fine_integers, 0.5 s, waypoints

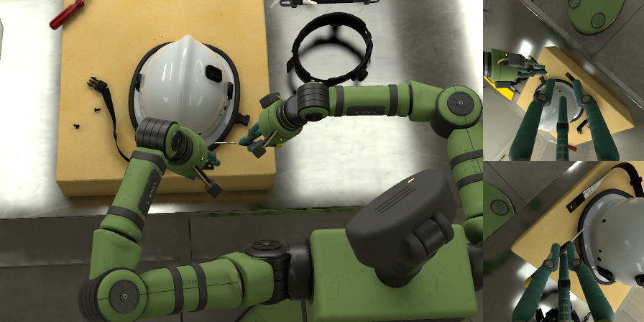R 417 212 1060, 1 51 -86, 10 86 51, 14. L 307 318 1206, 15 -34 -93, -87 40 -29, 34. Camera -249 333 2586, 38 -6 -92, -5 -100 4
41741,21227,106029,-1629,-30128,-8238,1399,30725,31758,120607,15936,-25815,5779,3438

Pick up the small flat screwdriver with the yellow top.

42252,19517,108899,-10162,-28312,-5502,0,32534,29955,119573,20354,-19864,7320,3440
